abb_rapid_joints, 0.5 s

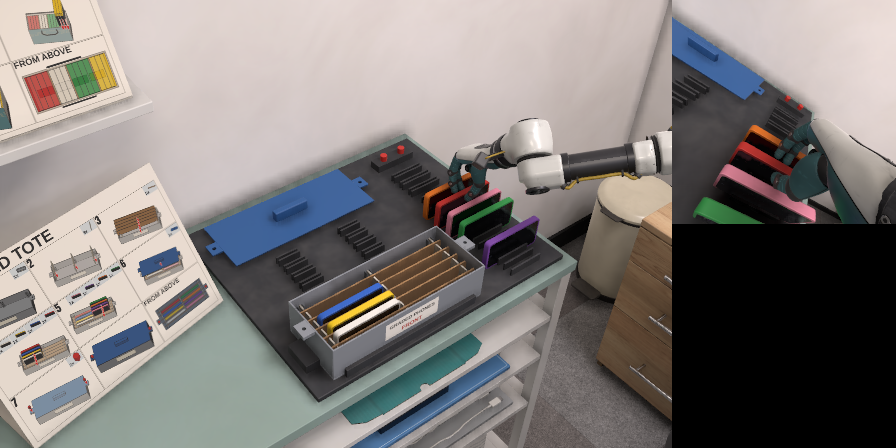R joints -9 54 77 19 -47 70, 376 -669 83, 13 -2 -99, 50 -86 8, 17, tips 15 30 125, 24 63 125, 6 62 125, -10 40 66, -22 39 59. Torso joints 435. Base. Camera 720 555 1106, -5 -74 -67, -100 7 -1
MoveAbsJ [-8.7,54.4,76.7,18.9,-46.5,70.1], vmax, fine, tool0;
g_MoveTo 16.9;
Set_thumb [14.9,30.5,124.5];
Set_index [23.6,62.9,125.5];
Set_middle [6.1,61.8,125.0];
Set_ring [-9.8,40.4,66.1];
Set_little [-21.6,39.1,59.1];
Set_torso [435.1];
Set_base [0.0,0.0,0.0];

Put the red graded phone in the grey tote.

MoveAbsJ [-8.4,54.1,76.2,19.3,-46.5,69.6], vmax, fine, tool0;
g_MoveTo 0.0;
Set_thumb [14.9,34.0,124.8];
Set_index [23.7,53.5,125.7];
Set_middle [6.1,60.2,126.0];
Set_ring [-9.8,40.6,66.1];
Set_little [-21.3,38.9,58.4];
Set_base [-0.1,-0.2,0.0];
